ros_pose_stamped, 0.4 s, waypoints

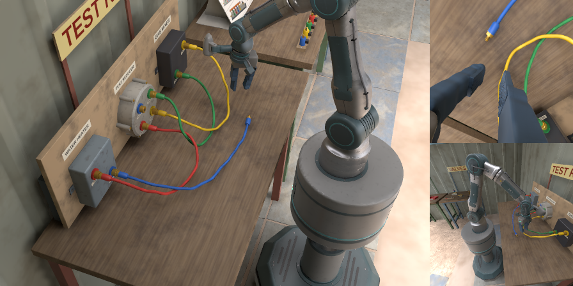R 456 -159 125, 9 -1 -100, 86 50 8, 29. Base. Camera 58 1132 1259, 24 -64 -73, -94 -34 0
pose: {position: {x: 0.4564, y: -0.1588, z: 0.1255}, orientation: {x: 0.501, y: 0.864, z: 0.019, w: 0.044}}
gripper: {position: 0.0293}
base: {forward: 0.0000, left: 0.0000, turn_left: 0.000}

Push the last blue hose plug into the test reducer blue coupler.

pose: {position: {x: 0.4085, y: -0.1168, z: 0.0724}, orientation: {x: 0.642, y: 0.765, z: 0.008, w: 0.045}}
